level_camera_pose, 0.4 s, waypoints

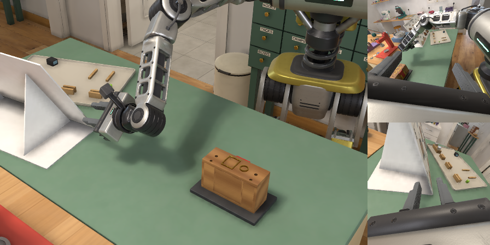R -225 644 964, -72 33 61, 41 -51 76, 34. L 420 371 970, -94 26 23, 32 38 87, 110. Base. Camera 734, 0 57 82, 100 0 0
R444661491428533561541449576034 L605593492406526523532538587110 B500500500

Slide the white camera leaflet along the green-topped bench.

R431662498428533561541450576034
